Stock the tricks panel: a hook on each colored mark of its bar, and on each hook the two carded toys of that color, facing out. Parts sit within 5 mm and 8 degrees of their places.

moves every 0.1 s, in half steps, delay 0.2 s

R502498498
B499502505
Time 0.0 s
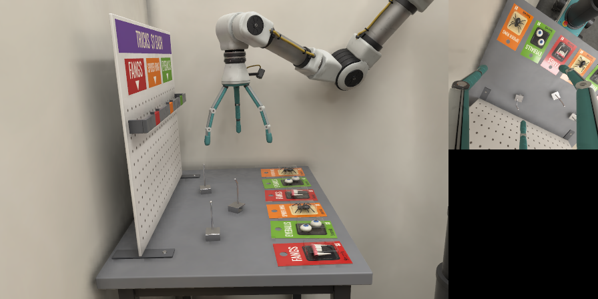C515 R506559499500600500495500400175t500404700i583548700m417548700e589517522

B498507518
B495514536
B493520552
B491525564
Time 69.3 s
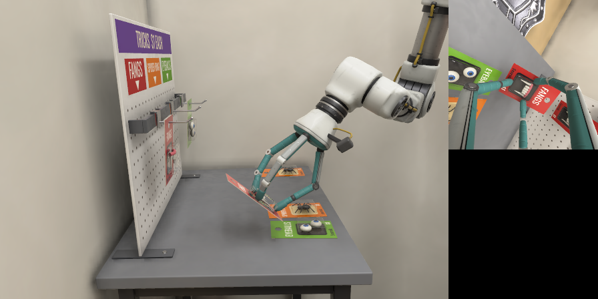C515 R514572421433573486426433506054t500467699i530517699m471516699e624536494

R464476525500504554500
R464474521502506552500
R465470515504506552500e531506482
R463468511508508553500e516506475
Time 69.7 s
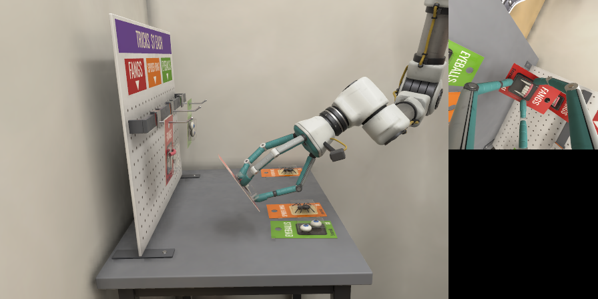C515 R506567427413548487450414508054t500467699i530517699m471516699e634536498

R462466505510510551500e498506474
R460464499512512551500e476506474
R456462497512514549500e456504477
R452458495512516549500
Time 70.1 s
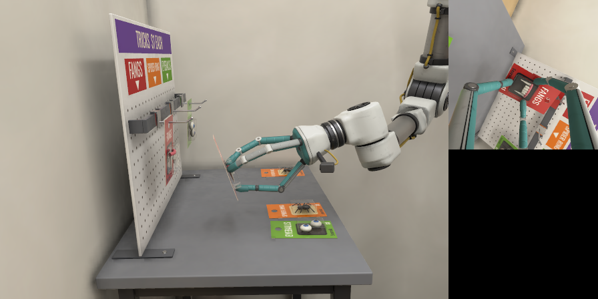C515 R499561429403524494475403506054t500467699i530517699m471516699e635537494

R450460494511516545500
R450462494509514541500
R460470495506510531500
R474480496i491497498
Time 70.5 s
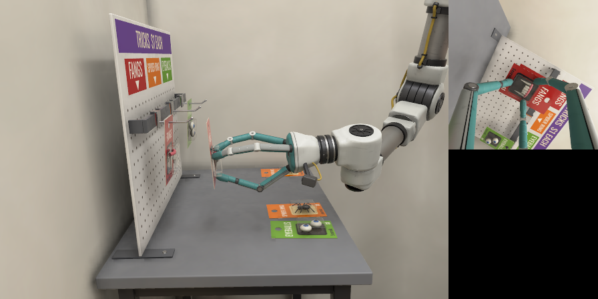C515 R492555429400503502497400502054t500467699i530517699m471516699e628537490

hold
R498494500502500502500
hold
hold
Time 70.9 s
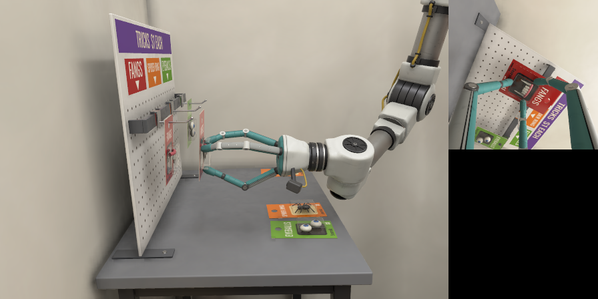C515 R487551429400493505507400500054t500467699i529517699m471516699e621537488

hold
R486496499502500500500m509497498
R470496498502500498500
R458500499
R456508501502500498500
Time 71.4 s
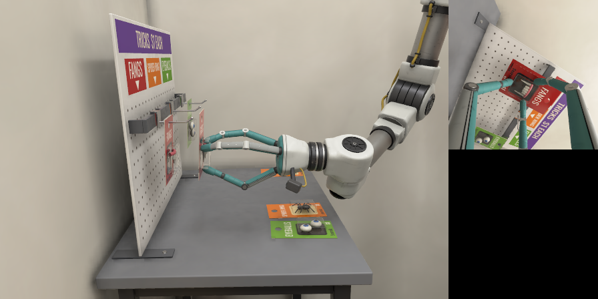C515 R487551429400493505507400499054t500467699i529517699m471516699e619537488

R454510503
R456510503
R466508502
R480510499
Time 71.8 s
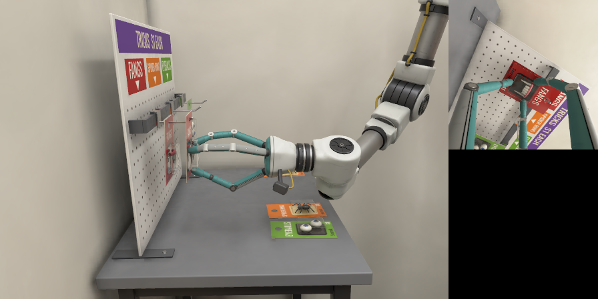C515 R480552430400493505506400498054t500467699i530517699m471517699e615536486

hold
hold
hold
hold
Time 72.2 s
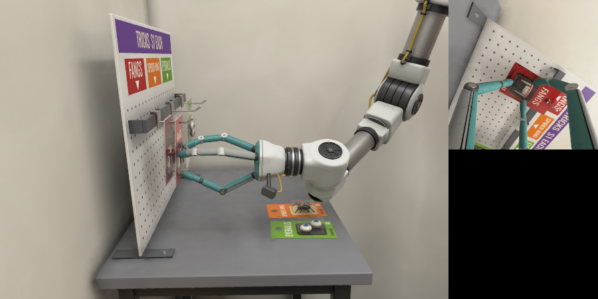C515 R476554430400493505507400498054t500468699i529518699m471517699e611536485

R502500500t500502499i496497499m505498499
Rt500499500i500499500m500499500
R502500500i501500500m499500500
Rt500498500i501501500m499501500
Rt500497500i502502500m498501500
Rt500496500i502502500m498502500
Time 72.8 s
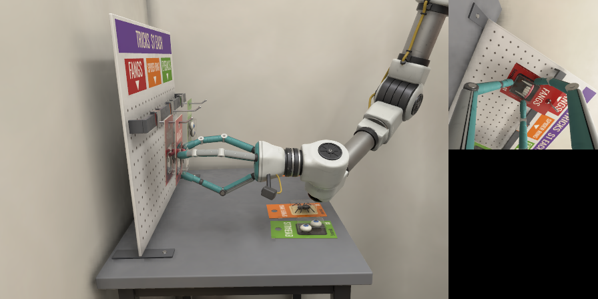C515 R476554430400494505506400498056t500467699i531518699m469518699e611536485

Rt500495501i504502500m496502500
Rt500496501i503501500
Rt500497500
Rt500498500
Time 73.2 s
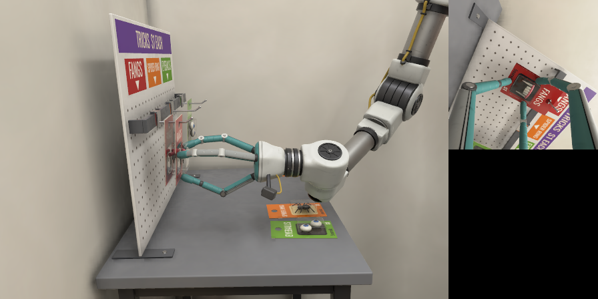C515 R476554430400494505506400498065t500462699i534520699m466520699e611536485

Rt500499500
hold
R516500497500500498500
R542504497498500494500
R570514499497498484500
R592526501492498471500
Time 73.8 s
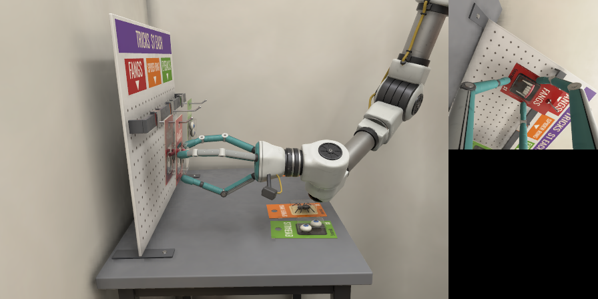C515 R477555430400495505505400498068t500460699i535520699m465520699e613536485

R596536503491496461500
R590544505489498455500
R580544508490498451500
R572544507490498451500
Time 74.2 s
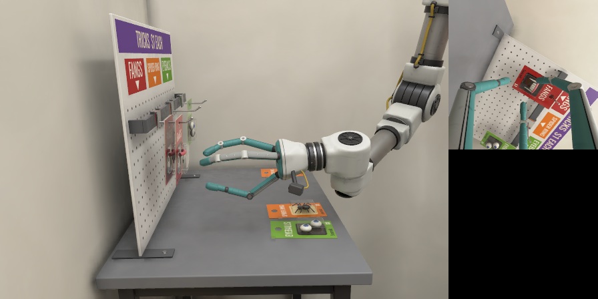C515 R490561430401512503488401502068t500460699i535520699m465520699e628538487

R570540507490498449500
R568536505490500449500
R568530503492500449500e534498494
R568526499494500447500e518498499
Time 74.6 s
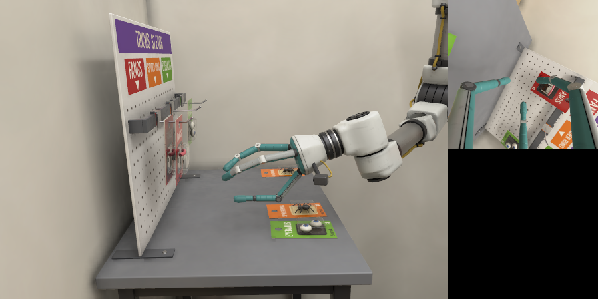C515 R500569432406535501465406507068t500460699i535520699m465520699e638539485

R570520497496498448500e506500500
R571516495498498446500e496502496
R571512491498498446500e489502487
R569508489498500446500e480504476
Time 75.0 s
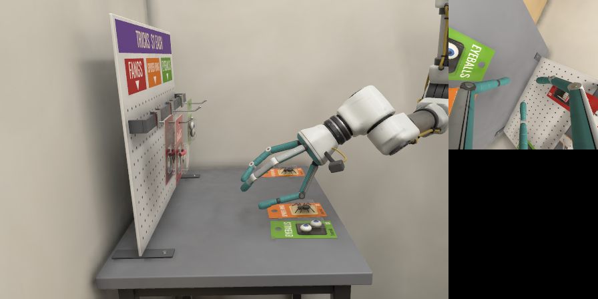C515 R512575432421561500439421510068t500460699i535520699m465520699e643538484

R565508487500500446500
R563506487500500446500
R559506486500500446500
R559508484500502446500
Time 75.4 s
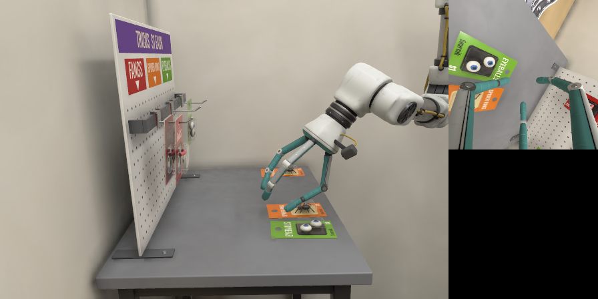C515 R522577431438579499422439510068t500460699i535520699m465520699e641539481

R557508484502502448500
R555508482502502448500
R551508484501502452500
R545506485501500458500
